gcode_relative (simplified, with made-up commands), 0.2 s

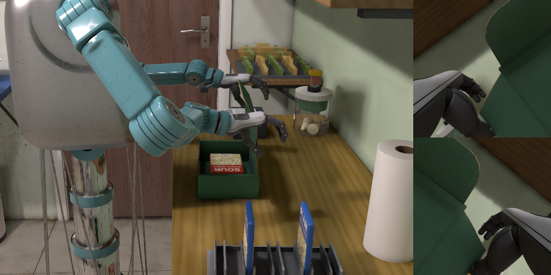R 478 -194 194, 63 2 -78, 77 -14 62, 53, tips 9 13 124, 21 82 125, 4 81 125. L 546 163 194, 57 -25 -78, -77 15 -61, 53, tips 10 -13 124, 21 -81 125, 4 -81 125. Base. Camera 62 -1384 702, 19 91 -37, 98 -20 1

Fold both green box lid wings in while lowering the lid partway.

T1 G91 G1 X-9.3 Y6.1 Z-0.6 A0.0 B0.0 C0.0 S54.3
T1 M100 (thumb) 2.7 -0.4 0.9
T2 G91 G1 X-10.7 Y-1.5 Z-1.0 A0.0 B0.0 C0.0 S53.5
T2 M100 (thumb) 2.8 -0.7 -0.5
